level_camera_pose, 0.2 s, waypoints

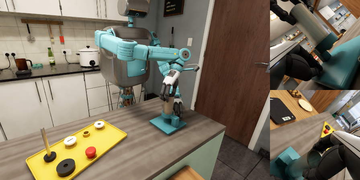R 175 281 622, 0 100 0, -73 0 -68, 42, tips 15 16 124, 24 73 125, 6 74 125. L 237 410 636, -2 78 -62, 2 62 78, 0, tips 13 -48 122, 22 -51 126, 4 -51 127. Base. Camera 437, 0 36 93, 100 -1 0
R544570405500600500427500432042t500500500i500500500m500500500 L559603409498578438502562578000t500500500i500500500m500500500 B500500500

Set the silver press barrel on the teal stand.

R544570405500600500428500431029t500499500i500501500m500501500 L560604409498579439502561579000t503501501i499508497m501505498
